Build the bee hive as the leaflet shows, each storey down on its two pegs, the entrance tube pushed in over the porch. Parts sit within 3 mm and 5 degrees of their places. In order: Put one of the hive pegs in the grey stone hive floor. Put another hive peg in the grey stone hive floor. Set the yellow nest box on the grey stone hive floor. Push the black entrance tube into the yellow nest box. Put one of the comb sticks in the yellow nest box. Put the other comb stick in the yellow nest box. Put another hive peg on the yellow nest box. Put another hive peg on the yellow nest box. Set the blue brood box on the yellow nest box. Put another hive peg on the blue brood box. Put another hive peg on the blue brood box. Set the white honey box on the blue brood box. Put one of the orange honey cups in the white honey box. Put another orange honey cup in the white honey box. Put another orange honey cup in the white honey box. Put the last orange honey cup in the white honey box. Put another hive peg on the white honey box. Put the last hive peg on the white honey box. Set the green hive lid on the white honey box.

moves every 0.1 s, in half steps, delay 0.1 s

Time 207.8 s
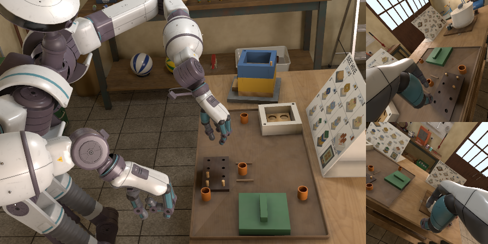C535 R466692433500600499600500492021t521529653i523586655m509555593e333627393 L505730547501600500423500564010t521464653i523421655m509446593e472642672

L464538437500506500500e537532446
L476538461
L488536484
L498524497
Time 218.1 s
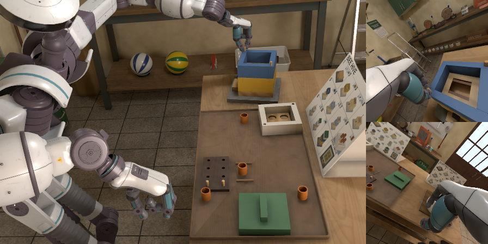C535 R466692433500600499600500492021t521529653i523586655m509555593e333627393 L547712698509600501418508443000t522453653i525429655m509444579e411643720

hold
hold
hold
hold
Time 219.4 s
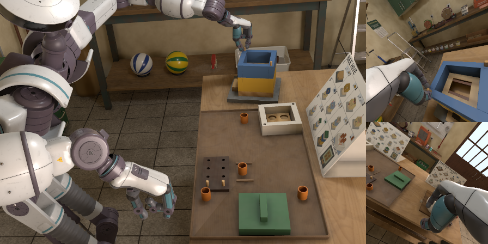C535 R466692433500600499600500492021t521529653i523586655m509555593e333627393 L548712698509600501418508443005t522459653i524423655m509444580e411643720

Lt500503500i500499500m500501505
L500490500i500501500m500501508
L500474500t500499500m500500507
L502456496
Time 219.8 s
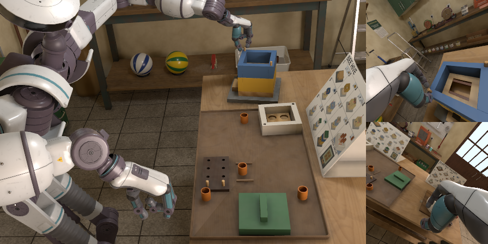C535 R466692433500600499600500492021t521529653i523586655m509555593e333627393 L548709698509600501418508443007t522462653i524422655m509446590e411643720

L505446486500502500500
L510448463500506500500
L520460433501508502500e534474485
L529474412501512502500e548472477
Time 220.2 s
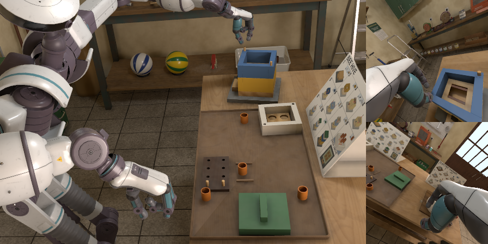C535 R465692433500600499600500492021t521529653i523586655m509555593e333627393 L550699690509600501416508446007t522461653i524422655m509446592e414639718

L533488399500514503500e555480474
R502500499 L530504399501516504500e554482473
L529514402501520504500e558490470
L532514402500522503500e555492470
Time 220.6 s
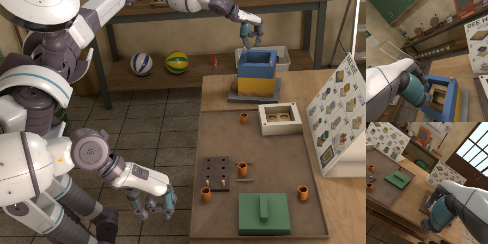C535 R466691433500600499600500492021t521529653i523586655m509555593e333627393 L556698668506600501410506457007t522461653i524422655m509446592e427635712

L529526402500524503500e556498469
L531528403500526503500e555500467
L529534404500528503500e552504467
L530532406498526501500e553504464
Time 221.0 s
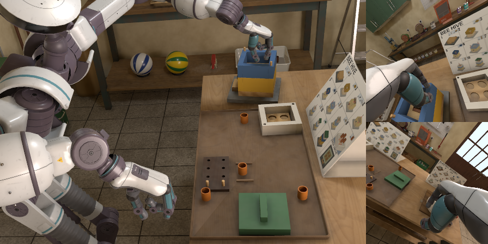C535 R466691433500600499600500492021t521529653i523586655m509555593e333628393 L563705647504600500403504475007t522461653i524422655m509446592e439635705

L528542410500524503500e555506460
L525558412501524504500e556516459
L528552413498520501500e552518459
L524564418498516501500e552524457
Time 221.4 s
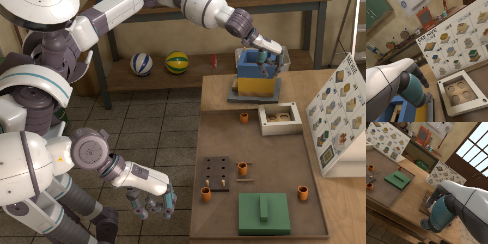C535 R466692433500600499600500492021t521529653i523586655m509555593e333627393 L569715627501600500400501492007t522461653i524422655m509446592e452638695

L524566425500516500500e550526456
L518572437500512500500e543532461
L513578453500510500500e535536467
L509568471e523532478
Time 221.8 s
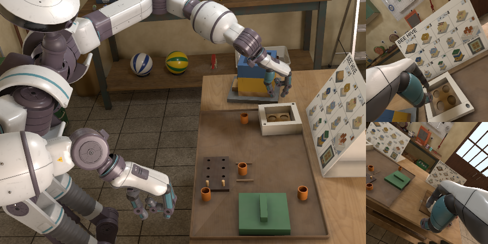C535 R466692433500600499600500492021t521529653i523586655m509555593e333627393 L573731613500600501400500502006t522461653i524422655m509446592e462644686

L505548489499502498500e512524489
L499530498
L498508501
L498504501
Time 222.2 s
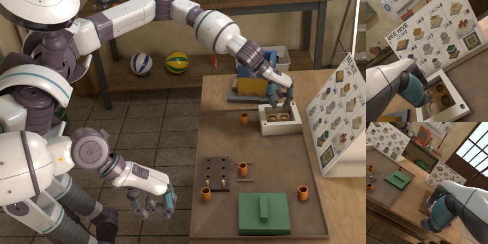C535 R466691433500600499600500492021t521529653i523586655m509555593e333627393 L573738611500600500400500503006t522461653i524422655m509446592e463647685

hold
hold
Lt499503500i499495500m500500501
Lt499521503i499474500m499497513
Lt497546500i501445492m497468540
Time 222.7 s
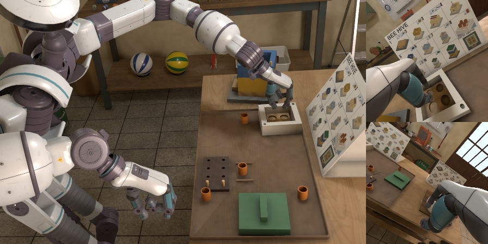C535 R466692433500600499600500492021t521529653i523586655m509555593e333627393 L574738611501600500400501503009t522463653i523420655m509446593e463647685

Lt498568485i504432480m495427543
Lt500561476i505449479m498405525
Lt499539478i506474486
Lt502517486i504487491
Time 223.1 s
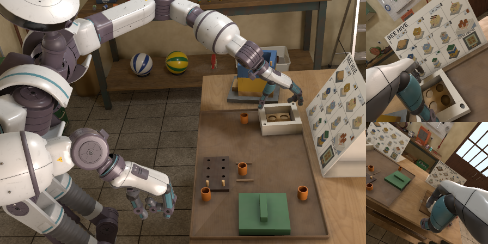C535 R466692433500600499600500492021t521529653i523586655m509555593e333627393 L573738611501600500400501503119t520535640i527350637m505365640e463647685

Lt501506494m501485494
hold
L500510500500502500500t501500500i500501501m500497500
L499528498t500495503i500504503m500502501
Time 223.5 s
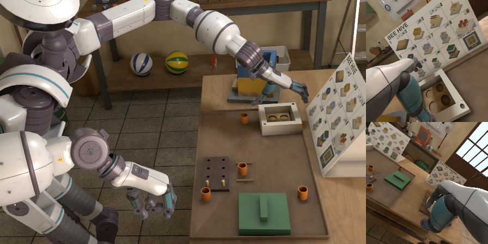C535 R466692433500600499600500492021t521529653i523586655m509555593e333627393 L574738611501600500400501503119t521544631i530341631m506341632e463648685

L498544497500502503500t500497502i500502502m500502502
L499550498t500496503i500503502m500502501e508520491
L500542500t500500499i500499500m500500501e505516494
L498530501t500500499e502514499
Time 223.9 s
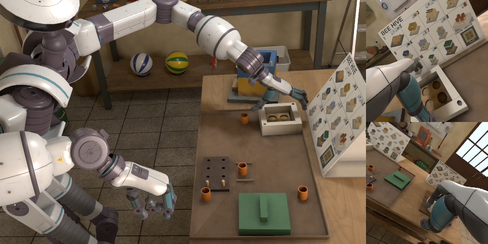C535 R466692433500600499600500492021t521529653i523586655m509555593e333627393 L573747611499600500400499504119t521541633i530344634m506343634e465652683

L500514500t500501499e502508499
L498506501
hold
hold
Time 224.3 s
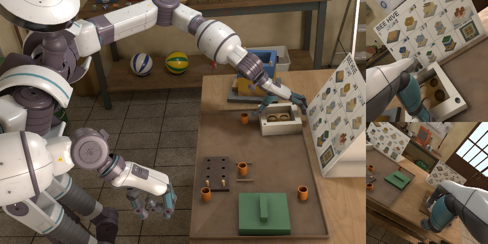C535 R466691433500600499600500492021t521529653i523586655m509555593e333627393 L573750611500600500400500504119t521541632i530343634m506343634e465653683

Lt500497504i500505504m500504503
Lt500495506i500506505m500505505
Lt500495506i500506505m500505505
L500500500t500495504i500505504m500505504
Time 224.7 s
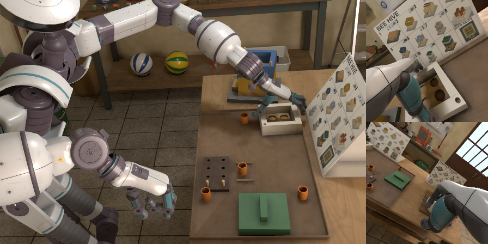C535 R466692433500600499600500492021t521529653i523586655m509555593e333627393 L573750611499600500400499504119t521537638i530348638m506347639e465653683

Lt500496503i500505504m500505504
Li500504504m500505504
Lt500498501i500504504m500505504
Lt500499501i500505504m500505504
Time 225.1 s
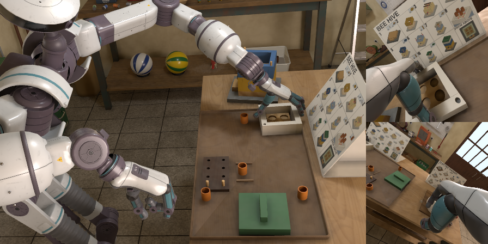C535 R466692433500600499600500492021t521529653i523586655m509555593e333627393 L573750611499600500400499504119t521532641i530353643m506353644e465653683

Lt500498501i500501500m500505504
Lm499500500
Lt500501500i500502501m500501500
Lt500496502i500510505m500504501
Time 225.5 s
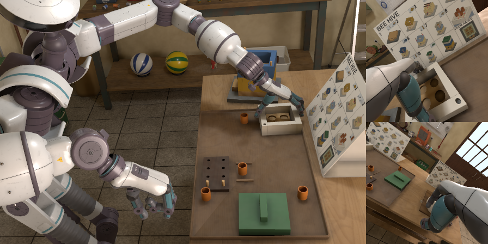C535 R466692433500600499600500492021t521529653i523586655m509555593e333627393 L573750611500600500400500504119t521531642i530354643m506355645e465653683

Lt501485507i500516507m500509503
Lt501476509i500521507m500512502
Lt501476509m500509502
Lt501473509i499521507m500511503
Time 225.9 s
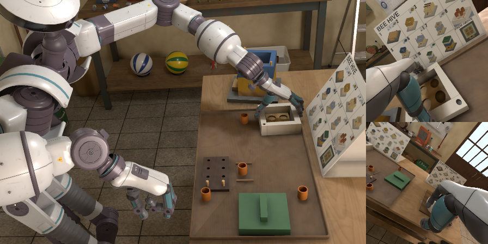C535 R466692433500600499600500492021t521529653i523586655m509555593e333627393 L573750611499600500400499504119t521529643i530359646m506359647e465653683

hold
hold
Lm500512503
L500492500
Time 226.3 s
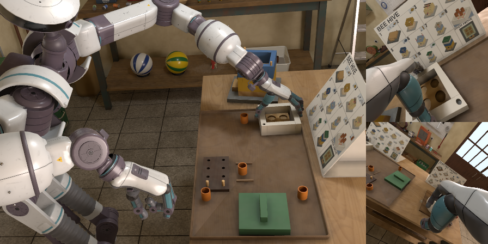C535 R466692433500600499600500492021t521529653i523586655m509555593e333627393 L573750611500600500400500505119t521528644i530358646m506358647e465653683

L500474500
L494446502500502500500
L482422506e480454520
L471408511500502500500
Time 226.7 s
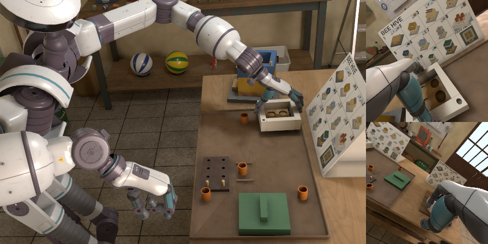C535 R466692433500600500600500492021t521529653i523586655m509555593e333627393 L571741612500600500400500505119t523528644i530358646m506359647e462648686

L465402516500504500500t498475508i500521507
L459408525501506502500e457456539
L459408532500506503500e451454541
L460410540498506501500e446462542
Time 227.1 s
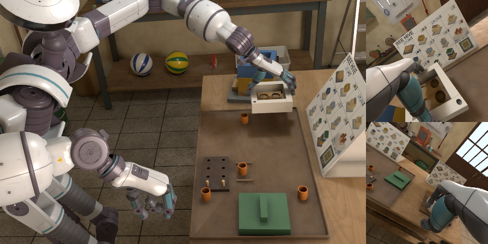C535 R466692433500600500600500492021t521529653i523586655m509555593e333627393 L563720617500600500400500509119t521528644i530358646m506359647e452638695

L460412547500506500500
L460416554500508500500
L462424563500510503500
L467432574500508503500e436488542
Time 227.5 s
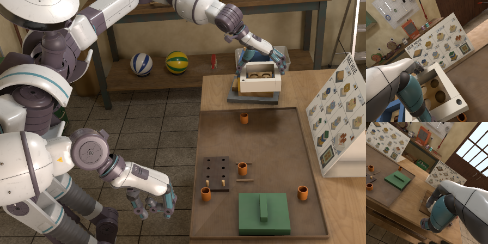C535 R466692433500600500600500492021t521529653i523586655m509555593e333627393 L554703629500600500401500515119t521528644i530358646m506359647e438634705

L473438582498508501500e434488538
L478450588500508503500
L490452594500508500500
L499476600501508502500
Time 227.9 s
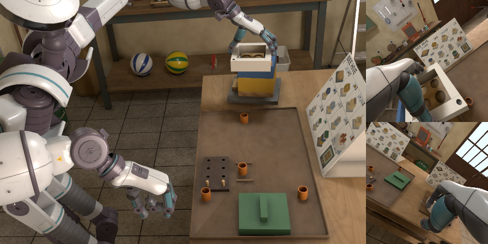C535 R466692433500600500600500492021t521529653i523586655m509555593e333627393 L549692647500600500402500521119t521528644i530358646m506359647e425634713

L511482603500506500500e469510518
L523494599500504500500e486506508
L534508594500504500500e503510500
L542518578e514512495
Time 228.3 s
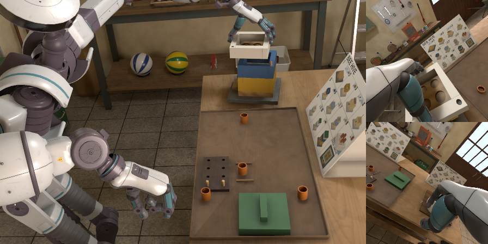C535 R466691433500600499600500492021t521529653i523586655m509555593e333627393 L554691669500600500403500525119t521528644i530358646m506359647e422636715

L543528558500502500500e523512491
L532534534e523512491
L514532512e512512496
L503520500e506502498
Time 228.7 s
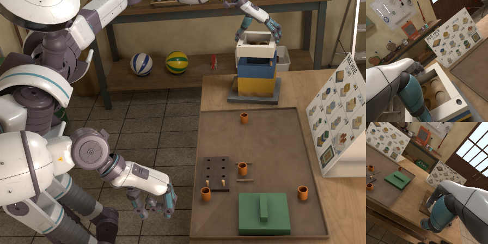C535 R466692433500600499600500492021t521529653i523586655m509555593e333627393 L561698678499600499404500527119t521528644i530358646m506359647e426639713

L497508500
L499498498502500499500
hold
hold
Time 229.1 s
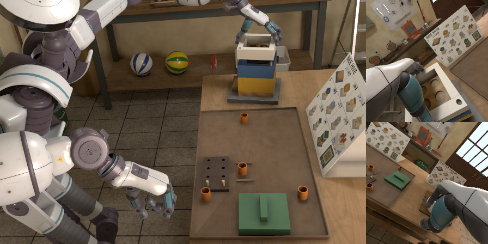C535 R466691433500600499600500492021t521529653i523586655m509555593e333627393 L561699678500600500404500527119t521528644i530358646m506359647e426639713

hold
hold
L497502500497500500500t501475508i498521507
L497506500
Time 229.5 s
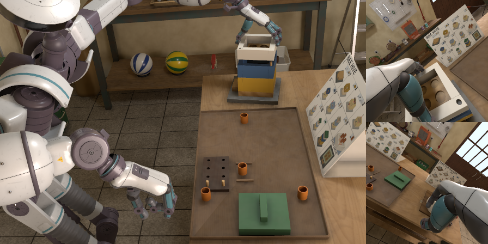C535 R466692433500600499600500492021t521529653i523586655m509555593e333627393 L561700677500600499404500527119t521528644i530358646m506359647e426639713

L500510500497500500500
L500508500
L499508498498498501500
L499506498
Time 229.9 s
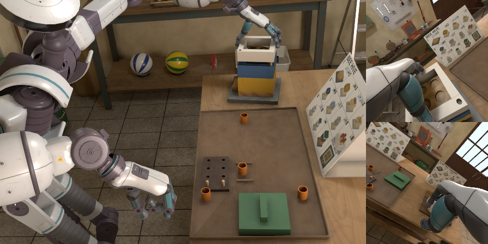C535 R466692433500600499600500492021t521529653i523586655m509555593e333627393 L561702677500600498403500526119t522528644i529358646m505359648e426640713

L499508498500500500500
L500508500t498475508m501511503
L500508500
L500506500
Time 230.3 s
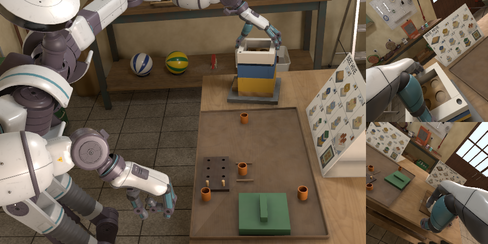C535 R466692433500600499600500492021t521529653i523586655m509555593e333627393 L561704677500600498403500526119t522528644i529358646m506359648e426641713

L499508498
L499508498
L497508500
L498504501
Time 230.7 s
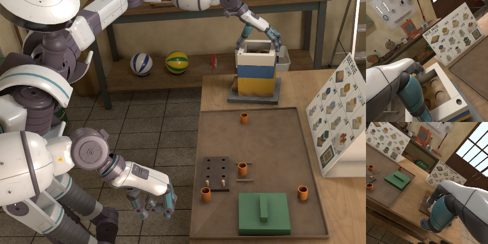C535 R466692433500600499600500492021t521529653i523586655m509555593e333627393 L561706677500600498403500526119t521528644i529358646m506359648e426642713

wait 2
L500502500t501487505i500510504m501506501
Lt501500500i500500501m500500501
Lt500501500i500499500m500499500
Lt500501499i500500499m500500499
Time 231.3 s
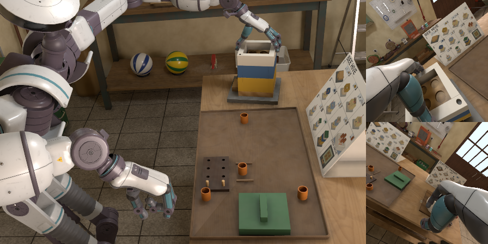C535 R466692433500600499600500492021t521529653i523586655m509555593e333627393 L561706677500600498403501526119t522529644i530355646m506357648e426642714

Lt503502498m500500498
Lt503502498i500500499
Lt497504497i499496496m500495496
Lt496508492i500492492m500491492
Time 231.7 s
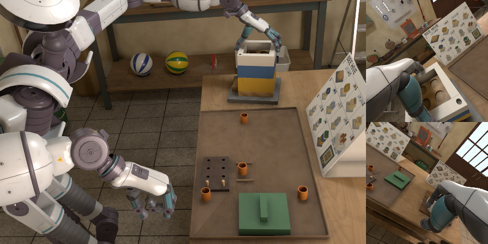C535 R466692433500600499600500492021t521529653i523586655m509555593e333627393 L561707677499600498403500526119t524531642i530355644m506356646e426642713

Lt497508489i500490490m500488490
L500500500t501504494i500493494m500492493
hold
Li500499500
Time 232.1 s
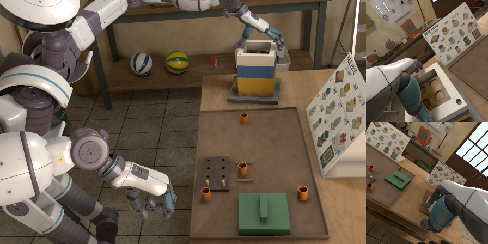C535 R466692433500600499600500492021t521529653i523586655m509555593e333627393 L561707677500600498403500526119t520539634i530345635m506345636e426642713

L500492500
L500478500
L500462500
L500450500
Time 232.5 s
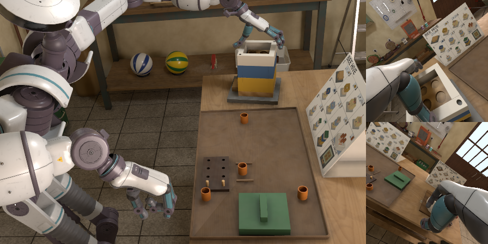C535 R466692433500600499600500492021t521529653i523586655m509555593e333627393 L561704677500600498403500526119t522539634i530345635m506344636e426641713

L500450500e499482498
L500460500e499484498
L500476500e497492500
Le502496499
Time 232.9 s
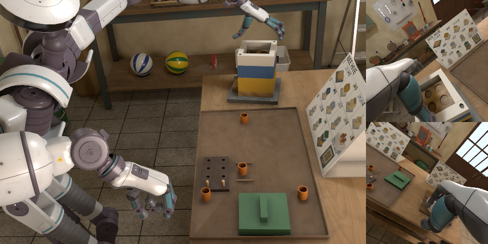C535 R466692433500600499600500492021t521529653i523586655m509555593e333627393 L561694677500600498403500526119t522539634i530345635m506344636e425638713

hold
hold
hold
Lt500500501i500501502m500502501
Lt500495506i497507507m500524507
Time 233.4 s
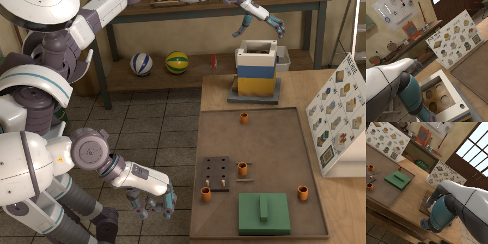C535 R466692433500600499600500492021t521529653i523586655m509555593e333627393 L561694677500600498403500526119t522539634i530345635m506344636e425638713

Lt501488512i494511511m500567500
Lt500481514i493520514m501586477
Lt500481511i495521511m503573452
Lt502486507i497516507m499538458
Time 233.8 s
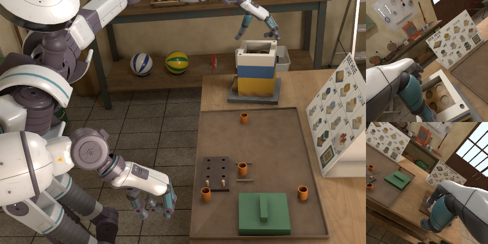C535 R466692433500600499600500492021t521529653i523586655m509555593e333627393 L561694677500600498403500526103t522521648i525365651m507432618e425638713

Li497506502m500512480
Lt501497502i499502501m501503493
Lt498499500m501501497
hold
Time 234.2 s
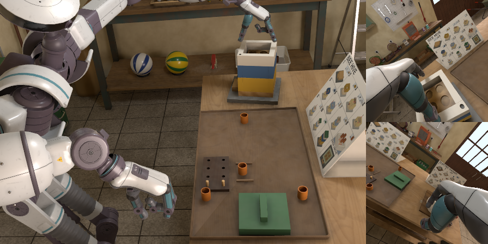C535 R466692433500600499600500492021t521529653i523586655m509555593e333627393 L561694677500600498403500526086t523514652i522370653m508445594e425638713

L496496491t498496501i499503501
L489488475499498498500t499492502i499506502
L480482453t500490501i500509501
L468482429499496498500t500489501i500510501
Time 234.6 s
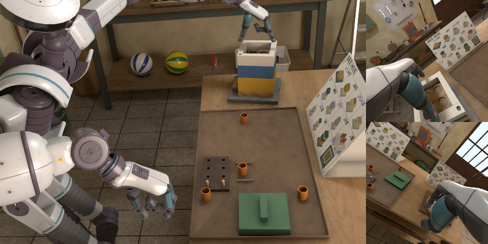C535 R466692433500600499600500492021t521529653i523586655m509555593e333627393 L559692672500600497403501525076t521508653i521377655m508446593e424638714

L461492412500494497500t500490500i500510500e486486505
L459510406500492497500i500510500e490486503
L459532406500490497500i500511500e494494502
L461546410499488496500t500500498i500511500
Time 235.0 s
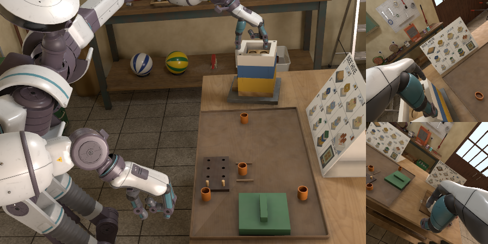C535 R466692433500600499600500492021t521529653i523586655m509555593e333627393 L550693652503600498402503519058t521497654i521391655m508446593e422635715

L462556414498488497500t500496499i500511500
L462564418498486497500t500492500i500511500
L466570423499486496500t500490500i500511500
L468576429499488496500t500489500i501511500e527518490
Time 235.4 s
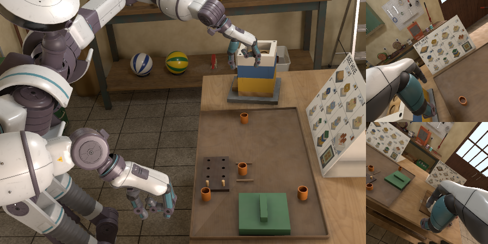C535 R466692433500600499600500492021t521529653i523586655m509555593e333627393 L542707634506600498401507508045t521490653i521404655m508446593e425639713

L470584435499490496500t500489500i501511500e531522488
L475588442499490496500t500489500i501511500e537530483
L480586453499492496500t500489500i501511500e537530480
L482594466t500490500i501511500e533538484
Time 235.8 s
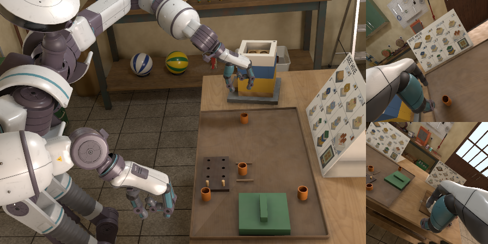C535 R466691433500600499600500492021t521529653i523586655m509555593e333627393 L536726622510600498400510501025t521477653i523417655m508446593e433645710

L490576480499498498500t500490500i501506500e522534489
L496554491t500489500i500506500
L499528498500498500500t500489500i500504500
L498512501t500489500
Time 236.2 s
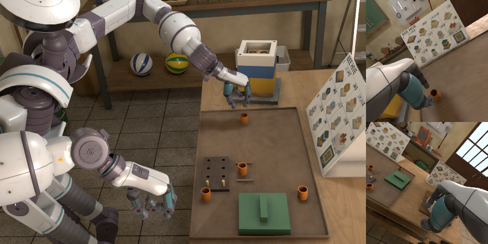C535 R466691433500600499600500492021t521529653i523586655m509555593e333627393 L535739619510600498400510499008t521465653i524426655m508446593e436650708

Lt501497499i501506499m500500499
Lt501489496i502514495m500500497
Lt500499500i500499500m501500500
Lt500498500i500499500m500500501
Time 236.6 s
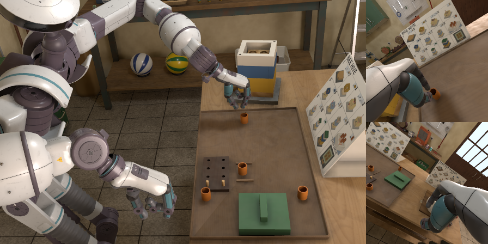C535 R466692433500600499600500492021t521529653i523586655m509555593e333627393 L535739619510600498400510499000t522455651i525436652m508446591e436650708

Lt501492498i501506498m500500498
Lt502481493i503519492m500501496
Lt499501501i499495501m500500501
L500510500t499504502i499494502m500500501
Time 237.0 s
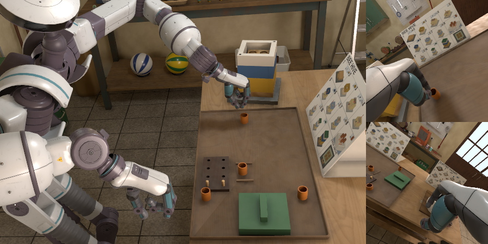C535 R466692433500600499600500492021t521529653i523586655m509555593e333627393 L535739619510600498400510499000t522452651i525436652m509446590e436650708

L498528501502500499500m500499499
L500542503t500503501i499496501m500500501
L500546503m500500502
L500538500
